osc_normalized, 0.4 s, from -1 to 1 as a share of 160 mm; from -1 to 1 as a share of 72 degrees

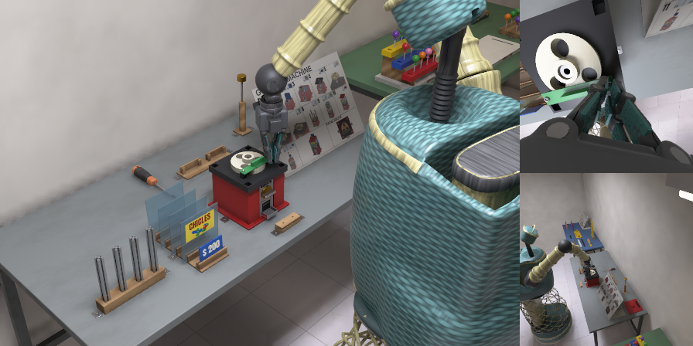R 595 21 184, -2 0 -100, -36 -93 0, 8. Base. Camera -712 978 1191, 68 -48 -55, -58 -82 0

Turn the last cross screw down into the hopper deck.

[-0.001, -0.003, 0.000, 0.002, -0.003, 0.000, 0.59, 0.000, 0.000, 0.000]
